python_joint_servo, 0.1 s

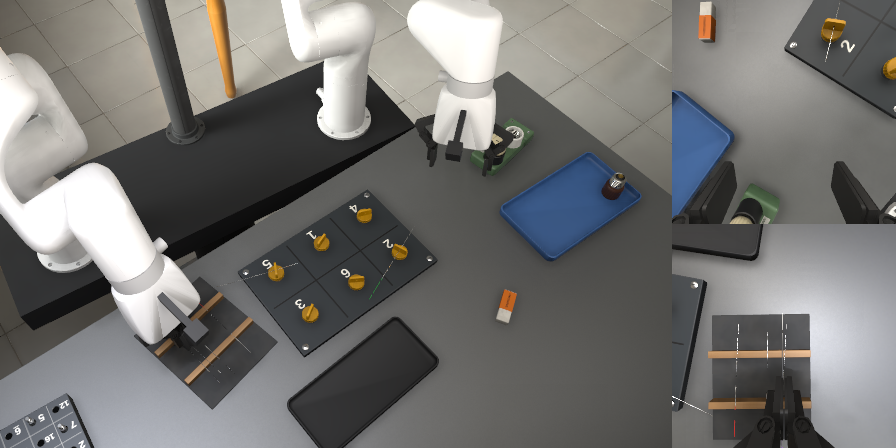R joints 13 -21 2 150 3 34 -4, 451 -225 81, 28 9 -95, 29 -96 -1, 1. L joints 12 -33 -18 154 -2 44 -55, 417 345 98, 25 -13 -96, -77 -63 -12, 89. Camera 908 -243 991, -46 30 -83, 53 85 1
right.servo_j([0.224, -0.367, 0.033, 2.617, 0.055, 0.589, -0.074])
right.gripper.move(0.001)
left.servo_j([0.211, -0.576, -0.321, 2.680, -0.036, 0.766, -0.956])
left.gripper.move(0.089)

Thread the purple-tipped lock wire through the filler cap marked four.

right.servo_j([0.245, -0.389, 0.166, 2.615, 0.054, 0.607, 0.153])
right.gripper.move(0.000)
